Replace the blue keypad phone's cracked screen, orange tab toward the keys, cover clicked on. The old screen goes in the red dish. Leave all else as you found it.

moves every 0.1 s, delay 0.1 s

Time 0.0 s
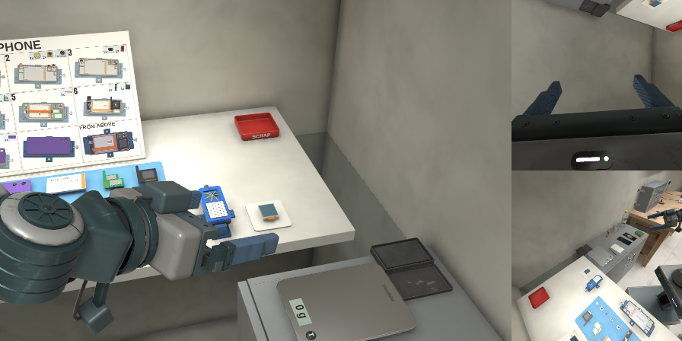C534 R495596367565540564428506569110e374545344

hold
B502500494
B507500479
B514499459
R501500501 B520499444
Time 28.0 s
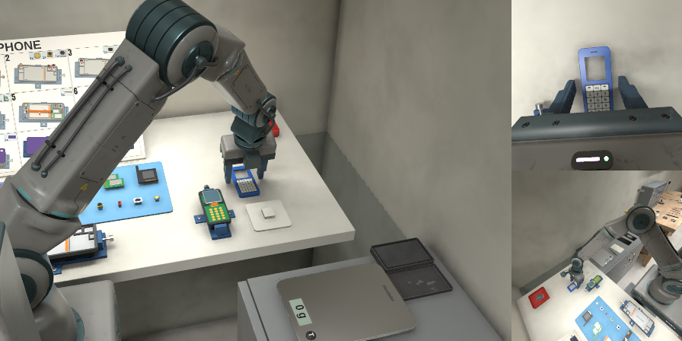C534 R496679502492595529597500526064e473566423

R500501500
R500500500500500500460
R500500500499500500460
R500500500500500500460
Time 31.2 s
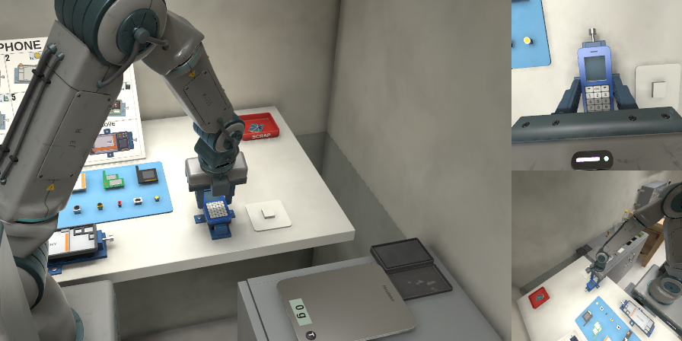C534 R481672470492595531597500526047e460549401

hold
hold
R500511500
R500505500
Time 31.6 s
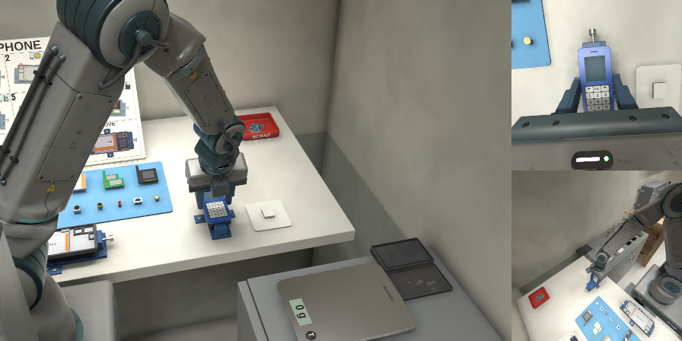C534 R481672470492594532597500526047e460550401

R500502500
R500499500
hold
hold
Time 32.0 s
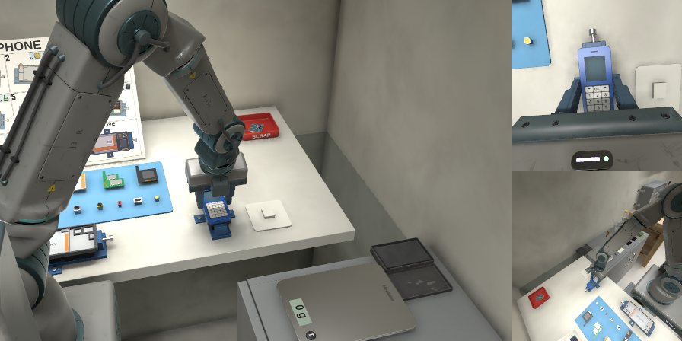C534 R481672470492595531597500526047e460549400

R500499500499500500519
hold
hold
hold
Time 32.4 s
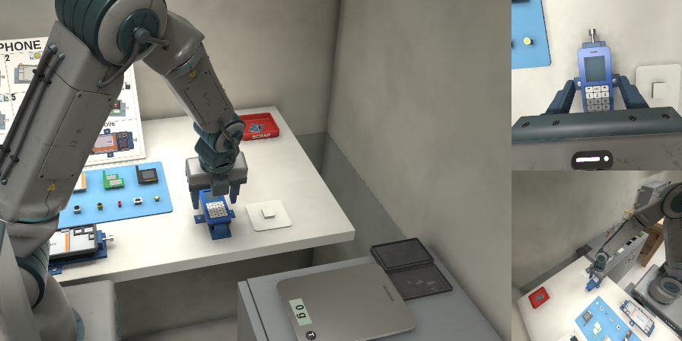C534 R481671471492595531597500526066e459549401

R500498499
R500489499
R499478498500500500540
R498465493500500500540
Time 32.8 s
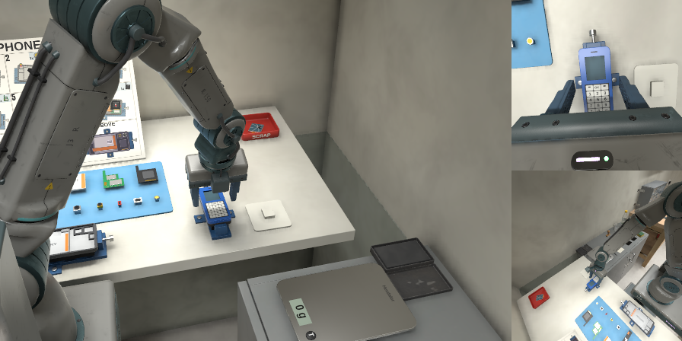C534 R481667470492595531597500526080e456547399

R497458486500500500529
R496457478
R495462474
R496471477
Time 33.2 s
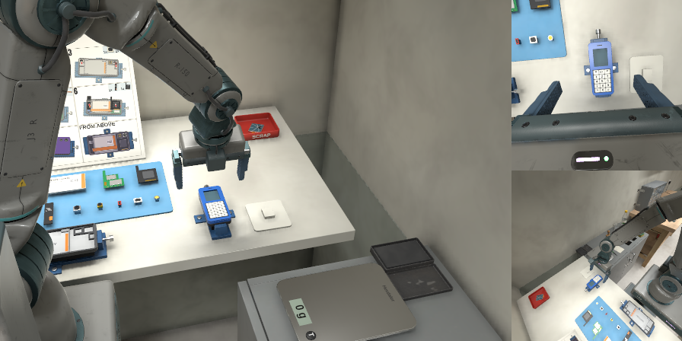C534 R480649462492595531597500525109e438540392

R497479482
R498489490
hold
hold
